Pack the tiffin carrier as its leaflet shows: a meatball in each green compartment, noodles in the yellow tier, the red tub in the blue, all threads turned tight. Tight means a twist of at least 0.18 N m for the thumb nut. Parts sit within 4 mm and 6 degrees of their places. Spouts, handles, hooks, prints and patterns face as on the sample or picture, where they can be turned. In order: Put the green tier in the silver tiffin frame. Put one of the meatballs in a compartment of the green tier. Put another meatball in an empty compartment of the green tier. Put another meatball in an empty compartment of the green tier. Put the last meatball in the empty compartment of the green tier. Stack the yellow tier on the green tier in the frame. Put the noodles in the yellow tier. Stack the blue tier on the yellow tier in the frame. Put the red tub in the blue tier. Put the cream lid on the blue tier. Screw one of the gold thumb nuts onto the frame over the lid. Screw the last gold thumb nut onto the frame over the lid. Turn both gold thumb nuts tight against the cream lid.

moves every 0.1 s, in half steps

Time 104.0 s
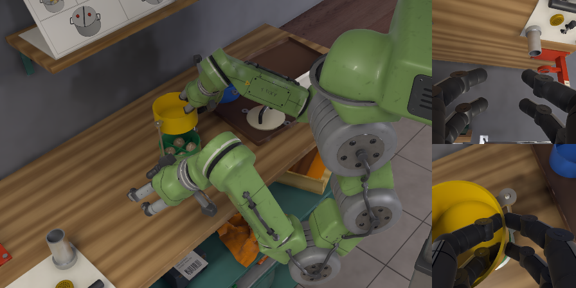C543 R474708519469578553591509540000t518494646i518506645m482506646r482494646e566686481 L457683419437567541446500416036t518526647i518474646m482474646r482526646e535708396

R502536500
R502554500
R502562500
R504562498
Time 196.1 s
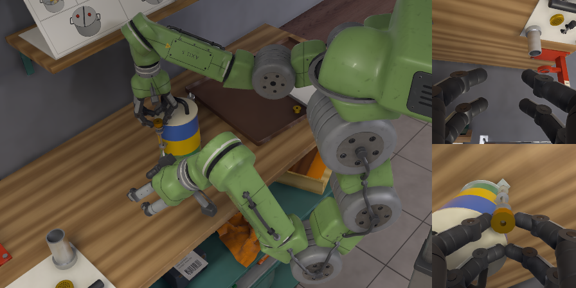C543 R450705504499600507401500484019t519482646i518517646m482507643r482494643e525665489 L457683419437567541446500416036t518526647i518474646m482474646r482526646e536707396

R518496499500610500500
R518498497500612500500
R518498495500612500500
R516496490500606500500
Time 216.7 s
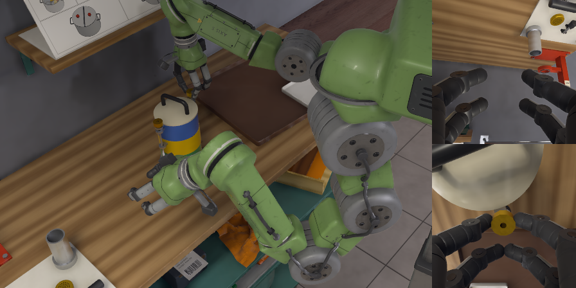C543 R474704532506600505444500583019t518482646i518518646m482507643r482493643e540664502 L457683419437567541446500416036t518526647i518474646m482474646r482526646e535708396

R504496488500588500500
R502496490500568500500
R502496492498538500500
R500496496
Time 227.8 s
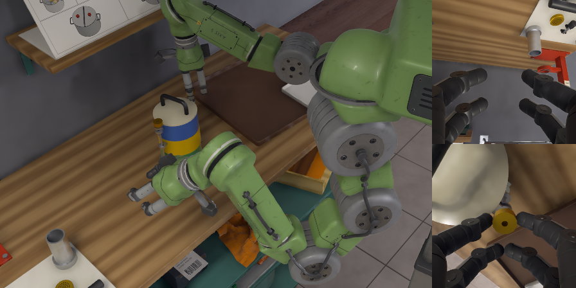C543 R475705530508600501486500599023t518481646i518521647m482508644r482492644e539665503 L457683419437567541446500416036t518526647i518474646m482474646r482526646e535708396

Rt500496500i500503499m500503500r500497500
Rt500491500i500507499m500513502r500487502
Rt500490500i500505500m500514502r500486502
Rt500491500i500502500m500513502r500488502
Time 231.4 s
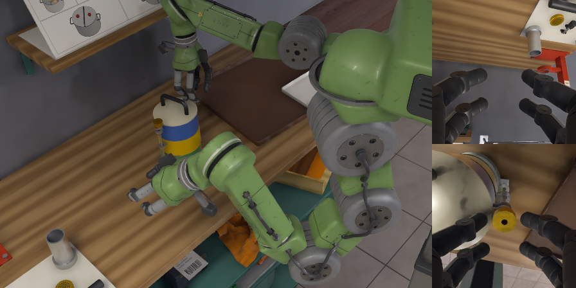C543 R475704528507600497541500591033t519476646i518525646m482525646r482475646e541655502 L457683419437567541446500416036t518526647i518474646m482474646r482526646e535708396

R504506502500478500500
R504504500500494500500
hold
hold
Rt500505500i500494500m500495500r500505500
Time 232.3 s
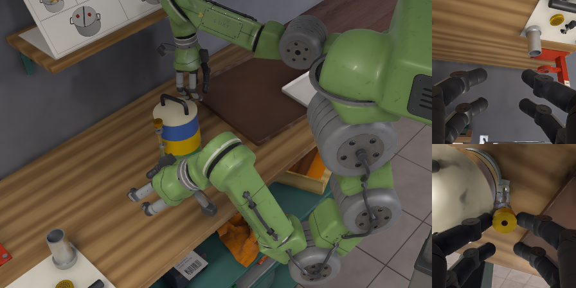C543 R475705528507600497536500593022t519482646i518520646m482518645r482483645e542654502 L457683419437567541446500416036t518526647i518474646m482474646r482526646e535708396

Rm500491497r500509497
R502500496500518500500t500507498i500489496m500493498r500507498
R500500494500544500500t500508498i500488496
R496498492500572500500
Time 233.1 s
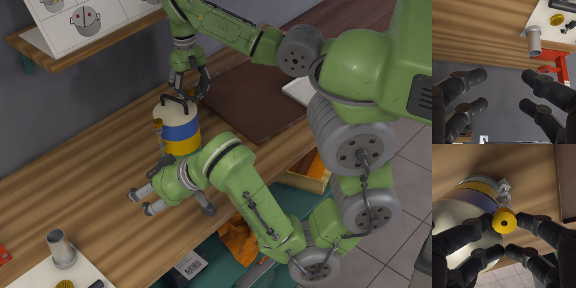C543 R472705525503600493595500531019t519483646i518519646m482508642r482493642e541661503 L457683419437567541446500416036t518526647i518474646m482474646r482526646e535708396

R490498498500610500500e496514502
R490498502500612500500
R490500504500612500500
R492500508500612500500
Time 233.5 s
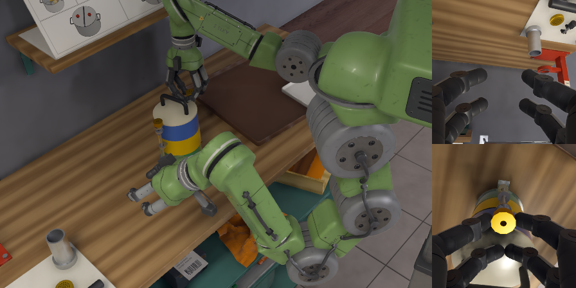C543 R469705526497600493588500452019t519482646i518518645m482508642r482493642e540665503 L457683419437567541446500416036t518526647i518474646m482474646r482526646e534708396

R494500510500610500500
R496498510500610500500i500490497e496514502
R498498512500610500500
R502500512500612500500
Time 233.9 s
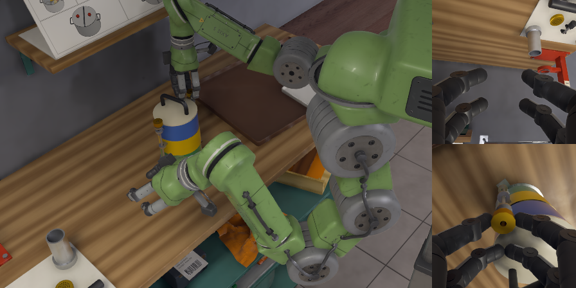C543 R467705528493600498527500404020t519482646i518518646m482508642r482493642e539669503 L457683419437567541446500416036t518526647i518474646m482474646r482526646e535708396

R504500512500612500500
R506498512500610500500
R510498512498610500500e496500500
R512500510500612500500e500490500
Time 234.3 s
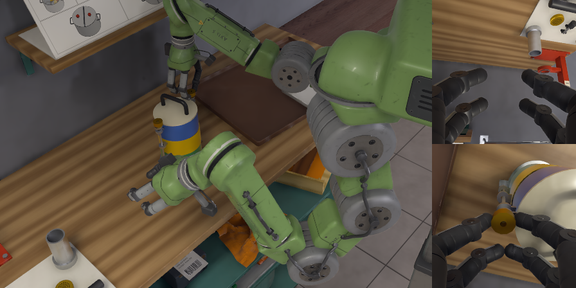C543 R467705532494600504448500414020t519482646i518518646m482508642r482493642e538671503 L457683419437567541446500416036t518526647i518474646m482474646r482526646e535708396

R514500506500612500500
R516498504500610500500
R516500502500610500500
R516498500500610500500
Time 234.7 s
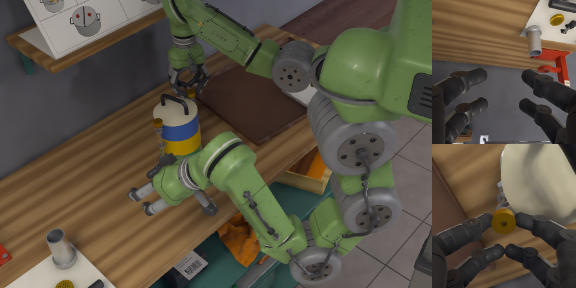C543 R470705534499600507402500479020t519482646i518518646m482508642r482493642e538672503 L457683419437567541446500416036t518526647i518474646m482474646r482526646e535708396

R516498496500610500500
R514498494500610500500t500510496
R514498490500610500500
R512498488500612500500
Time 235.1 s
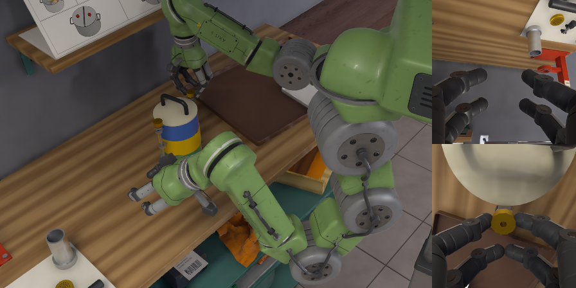C543 R474705533504600506417500556019t518482646i518518646m482508642r482493642e538669503 L458683419437567541446500416036t518526647i518474646m482474646r482526646e535708396

R510498486500612500500
R508498486500600500500
R504498488500580500500
R502498492500552500500
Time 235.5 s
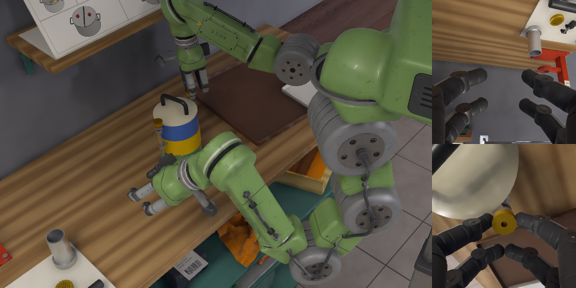C543 R475705530507600502475500597019t518483646i518518646m482508642r482493642e539666503 L457683419437567541446500416036t518526647i518474646m482474646r482526646e535708396

R502498496500524500500
hold
hold
hold
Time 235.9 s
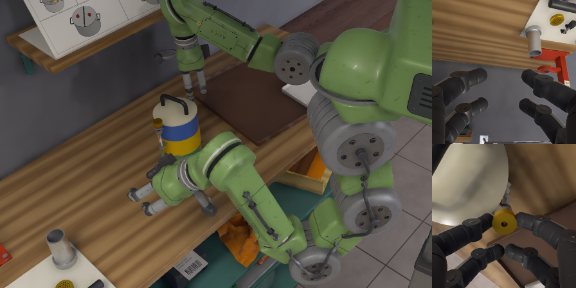C543 R475705530508600501486500599019t518483646i518519646m482508642r482493642e539666503 L457683419437567541446500416036t518526647i518474646m482474646r482526646e535708396

hold
hold
hold
hold
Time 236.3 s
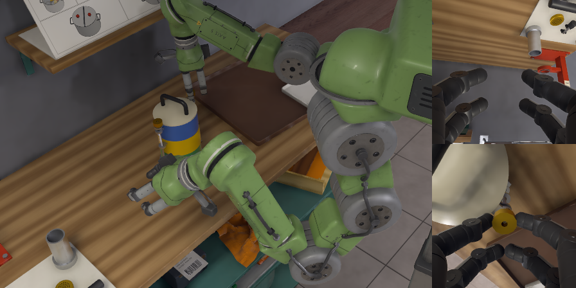C543 R475705530508600501485500599019t518483646i518519646m482508642r482493642e539666503 L457683419437567541446500416036t518526647i518474646m482474646r482526646e535708396

hold
Rt500506498i499491498
Rt500502499i500497499
Rt500499500i500501500m500501500r500499500
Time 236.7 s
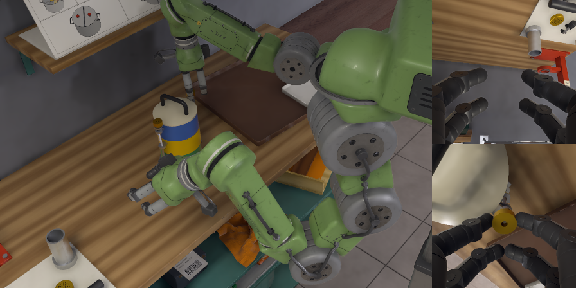C543 R475705530508600501485500599020t518483646i518519646m482508642r482493642e539666503 L457683419437567541446500416036t518526647i518474646m482474646r482526646e535708396

Rt500499500i500501500m500502500r500498500
Rt500498500i500502500m500503500r500497500
Rt500497500i500502500m500503500r500497500
Rt500494500i500505499m500508501r500492501
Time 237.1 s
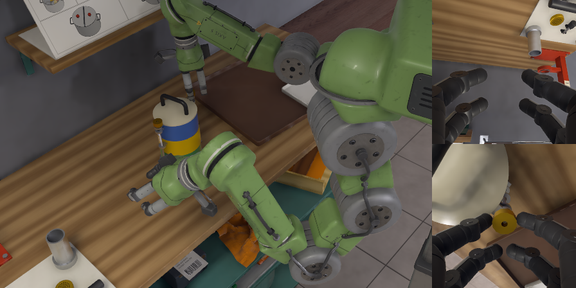C543 R475705530508600501485500599024t518481646i518521646m482510642r482490642e539666503 L457683419437567541446500416036t518526647i518474646m482474646r482526646e535708396

Rt500493501i500504500m500511503r500489503
Rt500492501m500511503r500488503
Rt500493501m500509503r500491503
R502500498500496500500t500493501
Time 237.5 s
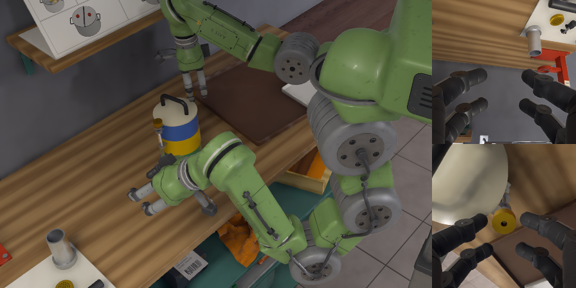C543 R475705530507600501485500599034t518475646i518525646m482521645r482478645e539666503 L457683419437567541446500416036t518526647i518474646m482474646r482526646e535708396

R502494502500472500500r500497501
R500488506500446500500m500502501
R498486510500418500500t500500501
R496488512500400500500t500504500
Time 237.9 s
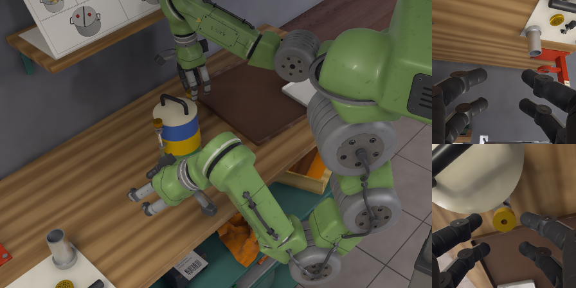C543 R474703531507600503451500587039t518470647i518525646m482525647r482476646e539663503 L457683419437567541446500416036t518526647i518474646m482474646r482526646e535708396

R494492510500392500500t500505500
R492496508500390500500
R490498506500390500500
R488498504500390502500
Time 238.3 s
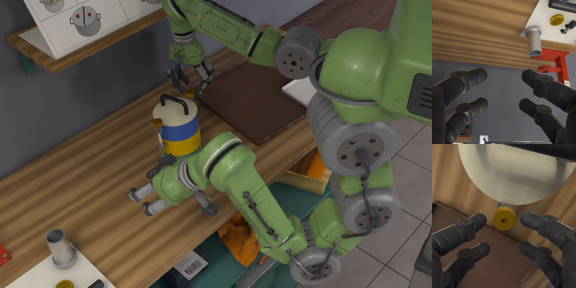C543 R472702533503600507403501525034t518475647i518525646m482525647r482476646e540661502 L457683419437567541446500416036t518526647i518474646m482474646r482526646e535708396

R488498500500390502500
R488498498500390502500
R490498494500390500500
R490498490500390500500
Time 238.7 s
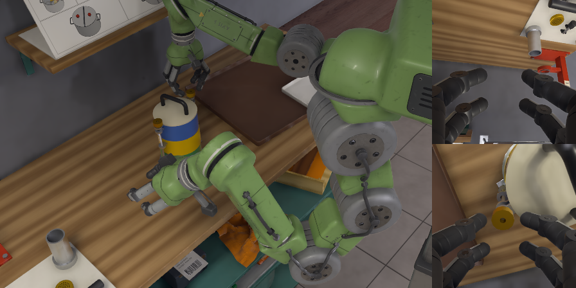C543 R469702533496600506415500447034t518475647i518525646m482525647r482476646e541660502 L457683419437567541446500416036t518526647i518474646m482474646r482526646e535708396

R492498488500390500500
R494500486500390500500
R498498486500390502500
R500498486500390502500
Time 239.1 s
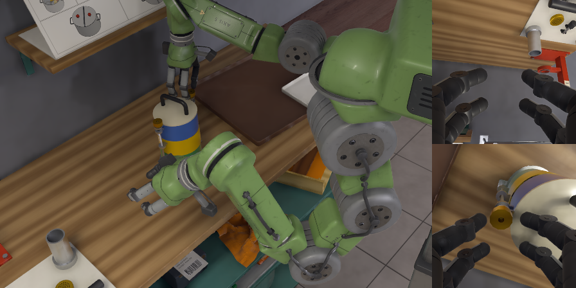C543 R467702530493600501480500402034t518475647i518525646m482525647r482476646e542657502 L457683419437567541446500416036t518526647i518474646m482474646r482526646e535708396

R504498486500390500500
R508498484500390500500e496496502
R510498486500388500500e498502502
R512498488500388500500e496502504
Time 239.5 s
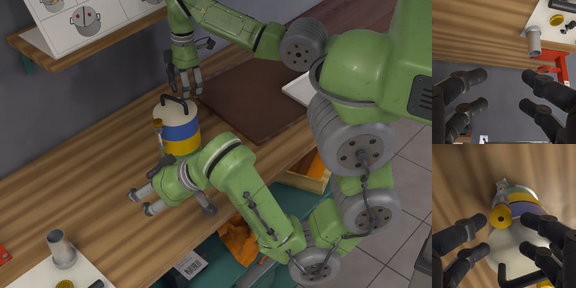C543 R468702526494600496558500419034t518475647i518525646m482525647r482476646e542656502 L457683419437567540446500416036t518526647i518474646m482474646r482526646e535708396

R514498490498390500500e496498504
R516498492498390500500e496498502
R518498497500390500500e498494502
R518500499500388500500e498496500
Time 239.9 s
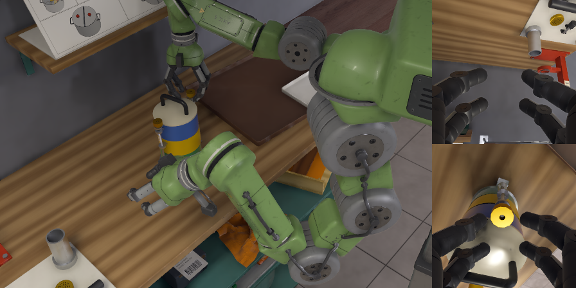C543 R471702525499600492599499486034t518475647i518525646m482525647r482476646e542655502 L457683419437567541446500416036t518526647i518474646m482474646r482526646e535708396

R518500501500388500500e498498500
R516500504500390500500e498498500
R516502506500390500500e498496500
R514508508498392500500e500498500
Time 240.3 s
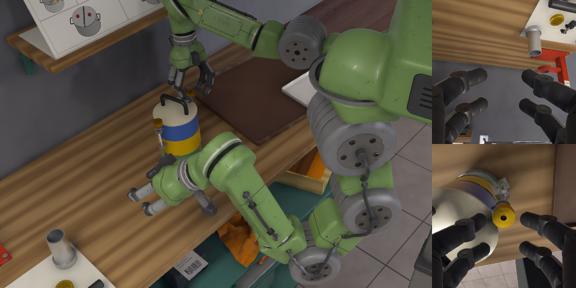C543 R474703526505600494578499562034t518475647i518525646m482525647r482476646e541654502 L457683419437567541446500416036t518526647i518474646m482474646r482526646e535708396

R512512510498406500500e500506500
R508512510500428500500e500510500
R506508504500460500500e500506500
R504506500500486500500
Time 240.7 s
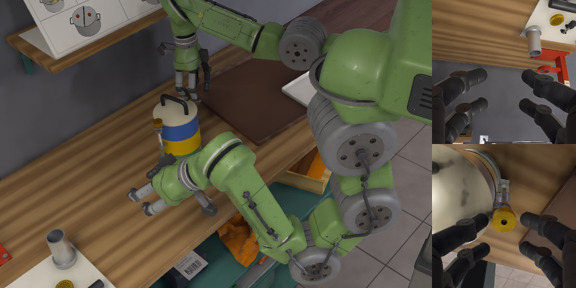C543 R475704528507600497536500593032t518477646i518525646m482525647r482476646e542655502 L457683419437567541446500416036t518526647i518474646m482474646r482526646e535708396

Rt500497501
hold
Rt500500501i500498500m500497500r500502500
Rt500507501i500492500m500491500r500507500
Rt500502500i500497500m500497499r500502500
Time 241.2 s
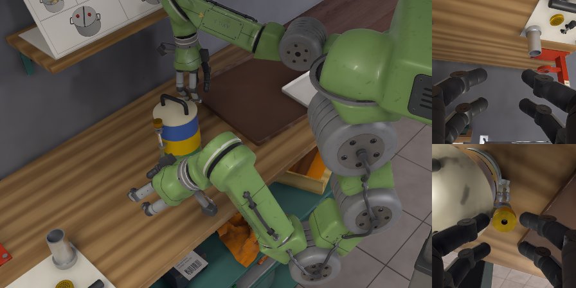C543 R475704528507600497535500594028t518479646i518523646m482522647r482477646e542655502 L457683419437567541446500416036t518526647i518474646m482474646r482526646e535708396

Rt500504499i500493499m500493498r500506499
Rt500506498i500489497m500489496r500511497
R504502500500500500500t500508498i500486496m500487496r500514496
R502500498500504500500
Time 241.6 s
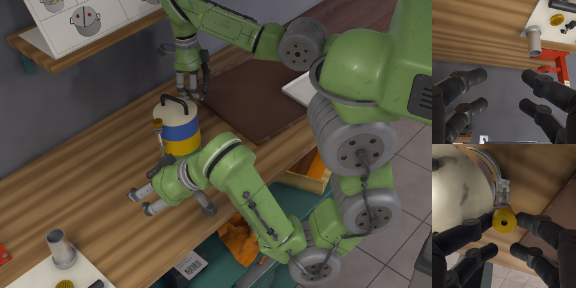C543 R475705528507600497535500594020t518483646i518519646m482511644r482488644e542656502 L457683419437567541446500416036t518526647i518474646m482474646r482526646e535708396

R500500496500528500500t500508498i500487496m500494498
R498500492500556500500
R496500490500582500500
R492500490500602498500e496518502
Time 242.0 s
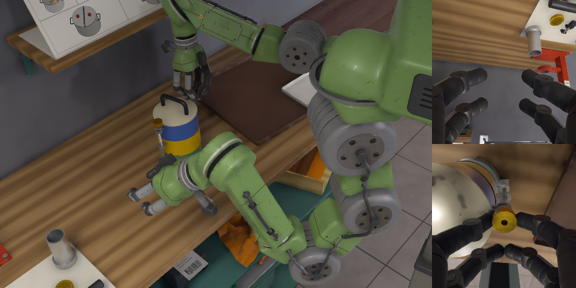C543 R474705526506600495566500575019t518483646i518519646m482507642r482493643e541658502 L457683419437567541446500416036t518526647i518474646m482474646r482526646e535708396

R490500492500610498500e496514502
R490500494500610500500e498510502
R490500496500610500500
R488500498500612500500
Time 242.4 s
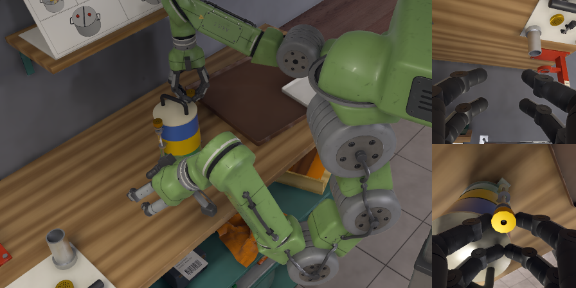C543 R471705525501600492600500505019t518482646i518518646m482507642r482492643e541661503 L457683419437567541446500416036t518526647i518474646m482474646r482526646e535708396

R490500502500612500500e494520502
R490500506500610500500
R492500508500610500500
R494500510500612500500
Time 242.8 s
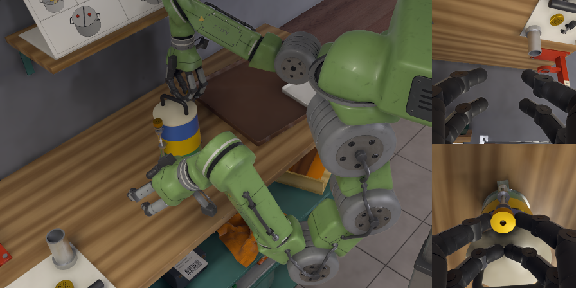C543 R468705526495600495572500431019t518482647i518517646m482507642r482492643e540666503 L457683419437567541446500416036t518526647i518474646m482474646r482526646e535708396

R496500512500612500500i500490497
R498500512500612500500
R502500512500612500500
R506500512500610500500e496508500
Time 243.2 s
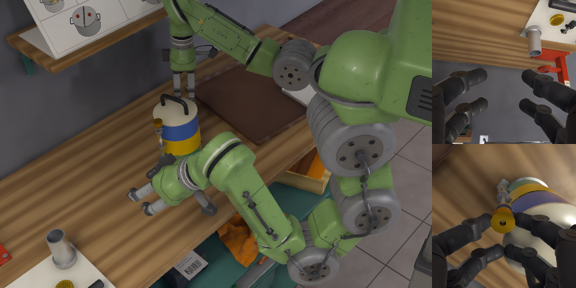C543 R467705529493600500498500400019t518482647i518517646m482507642r482492643e538671503 L457683419437567541446500416036t518526647i518474646m482474646r482526646e535708396

R508500512500610500500e498500500
R510500510500610500500e498498500
R514500508500612500500t500510496i500490496e496496500
R516500506500612500500
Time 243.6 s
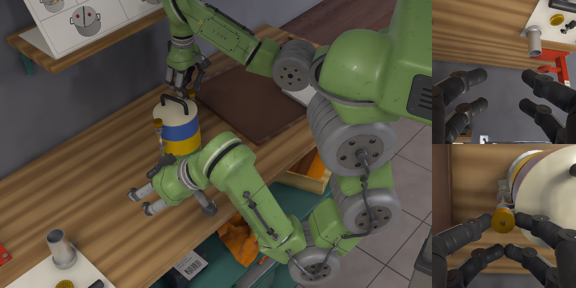C543 R468705532495600506426500432019t518482646i518517646m482507642r482492643e538670503 L457683419437567541446500416036t518526647i518474646m482474646r482526646e535708396

R516500504500612500500
R516500502500610500500
R516500498500610500500
R516498496500610500500
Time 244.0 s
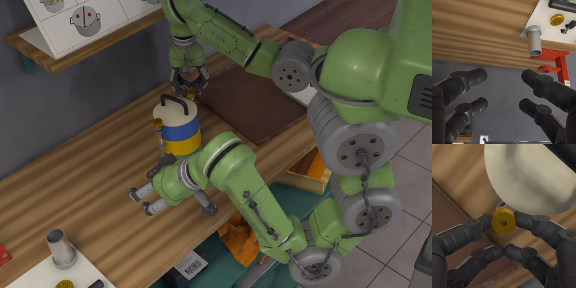C543 R472705534501600507400500507019t518482646i518518646m482507642r482492643e538672503 L457683419437567541446500416036t518526647i518474646m482474646r482526646e535708396

R516498492500612500500
R514498490500612500500
R512498488500610500500
R510498486500608500500
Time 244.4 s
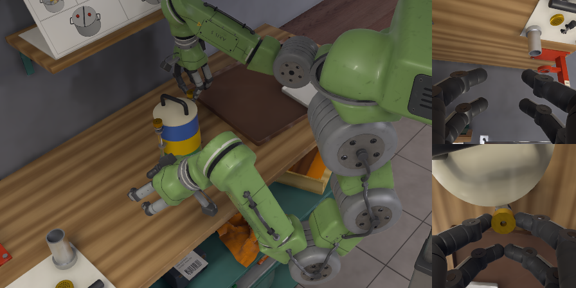C543 R475705532506600504436500577019t518482646i518518646m482507642r482492643e539668503 L457683419437567541446500416036t518526647i518474646m482474646r482526646e535708396

R506498486500594500500
R504498490500572500500
R502498494500540500500
R502498496500514500500
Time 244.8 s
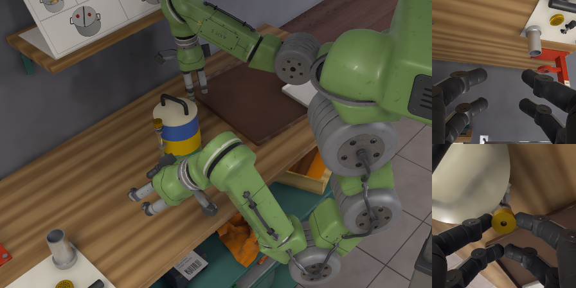C543 R475705530508600501484500599019t518483646i518518646m482507642r482492643e539666503 L457683419437567541446500416036t518526647i518474646m482474646r482526646e535708396

hold
hold
hold
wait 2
Rt500505498i499494498m500499500r500501500
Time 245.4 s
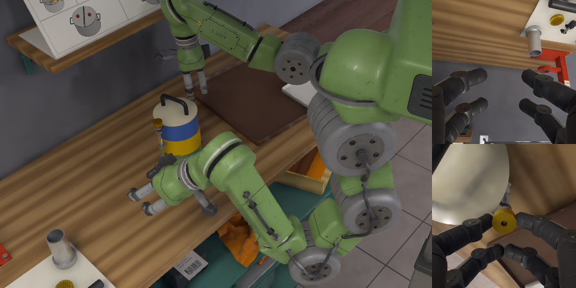C543 R475705530508600501485500599019t518483646i518519646m482507642r482492643e539666503 L457683419437567541446500416036t518526647i518474646m482474646r482526646e535708396

Rt500501500i500499500m500499500r500501500
Rt500499500i500501500m500501500r500499500
Rt500498500i500501500m500502500r500498500
Rt500498500i500502500m500503500r500497500
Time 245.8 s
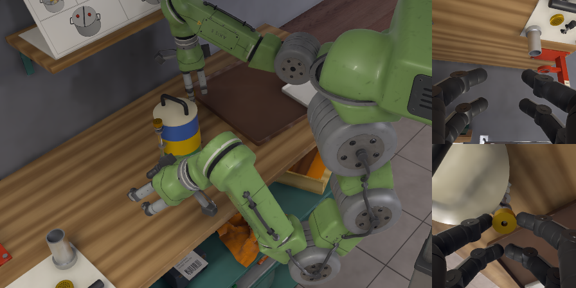C543 R475705530508600501485500599023t518481646i518521646m482508642r482491643e539666503 L457683419437567541446500416036t518526647i518474646m482474646r482526646e535708396

Rt500497500i500502500m500503500r500497500
Rt500493500i500505500m500511502r500490502
Rt501492501i500504500m500513503r500488503
Rt501492501m500512503r500488503
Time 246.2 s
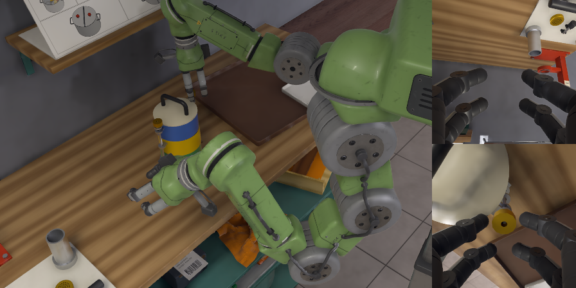C543 R475705530508600501485500599032t518476646i518525647m482518645r482482645e539665503 L457683419437567541446500416036t518526647i518474646m482474646r482526646e535708396

Rt501493501i500501500m500508502r500492502
R502498500500488500500
R500492504500462500500m500503501r500497501
R498488506500432500500t500497501
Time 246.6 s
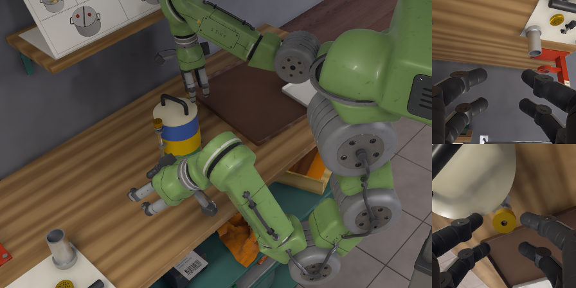C543 R475704530507600502467501594038t519470647i518525647m482524646r482476646e539665503 L457683419437567541446500416036t518526647i518474646m482474646r482526646e535708396

R498486510500408500500t500502500
R496488510500394500500t500504500
R494492510500390500500t500504500
R490498508500388502500t500503500
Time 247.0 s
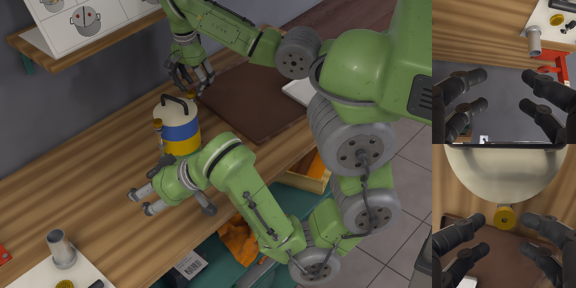C543 R473702532504600506410501544035t519474647i518525647m482525646r482475647e540662502 L457683419437567541446500416036t518526647i518474646m482474646r482526646e535708396

R488500506500388502500
R488498502500388500500
R488498498500388500500
R488498494500388500500
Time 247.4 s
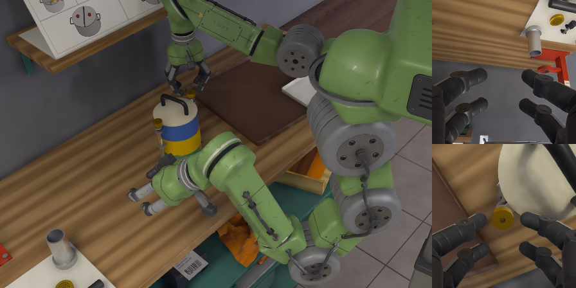C543 R470702533498600507407501463034t519475647i518525647m482525646r482475647e541660502 L457683419437567541446500416036t518526647i518474646m482474646r482526646e535708396

R490500492500388502500
R492498490500388502500
R494498488500388500500
R496498486500388500500
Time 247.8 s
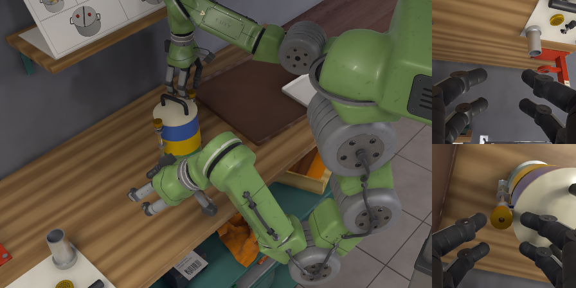C543 R467702530494600503464500407034t519475647i518525647m482525646r482475647e542658502 L457683419437567541446500416036t518526647i518474646m482474646r482526646e535708396

R500498484498388500500
R504500484498388500500
R506498486500388502500e500496502
R508500486500388502500e498506502
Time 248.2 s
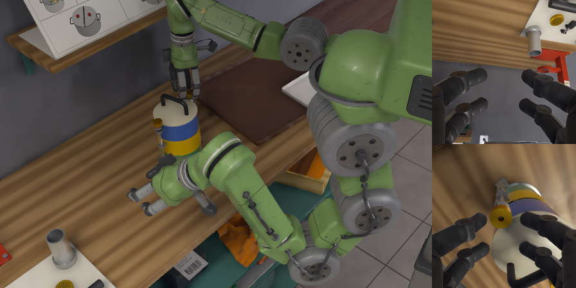C543 R468702527493600497544500410034t519475647i518525647m482525646r482475647e542655502 L457683419437567541446500416036t518526647i518474646m482474646r482526646e535708396

R510504486500388500500e496506502
R512508488500396500500e496500502
R512512492500414500500e498502502
R510510496500440500500e498506502
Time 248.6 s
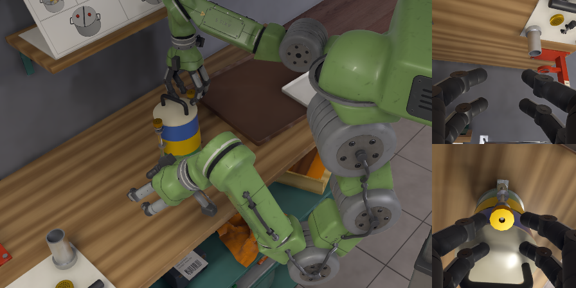C543 R469704525497600493591500459034t519475647i518525647m482525646r482475647e542656502 L457683419437567541446500416036t518526647i518474646m482474646r482526646e535708396

R508504498500470500500
hold
R504504498
Rr500501500
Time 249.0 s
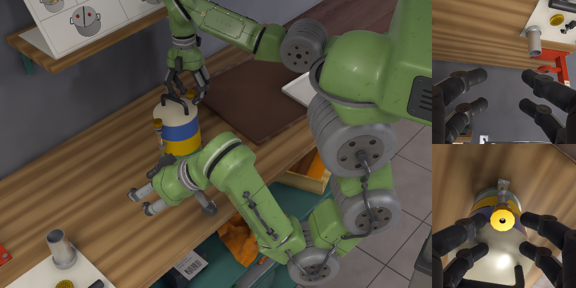C543 R470704525498600493594500467034t519475647i518525647m482525646r482474647e542657502 L457683419437567541446500416036t518526647i518474646m482474646r482526646e535708396

hold
Rr500501500
hold
Rt500502500i500498500m500499500r500502500
Rt500508500i500493500m500493500r500507500
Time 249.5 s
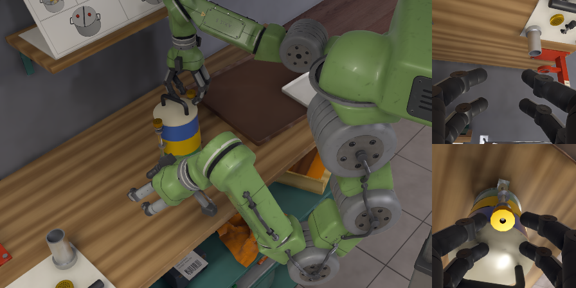C543 R470704525497600493594500466032t519476647i518524647m482525646r482474646e542657502 L457683419437567541446500416036t518526647i518474646m482474646r482526646e535708396

Rt500511500i500489500m500489500r500512500
Rt500505500i500495500
Rt500500499i500495500m500495500r500505500
Rt500503499i500498499m500499500r500499500
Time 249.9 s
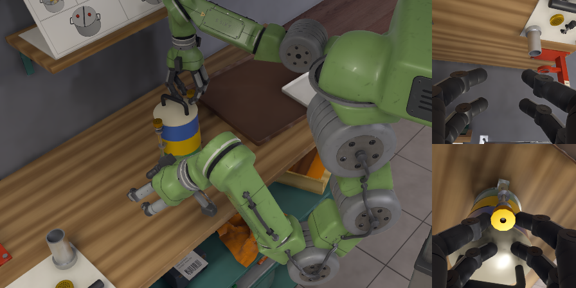C543 R470704525498600493594500467022t519480647i518518647m482515647r482484646e542657502 L457683419437567541446500416036t518526647i518474646m482474646r482526646e535708396

Rt500508498i500492498m500496498r500502499
Rt500512497i500488496m500491496r500508497
Rt500513496i500486495m500488495r500511496
R500502500500524500500r500510497
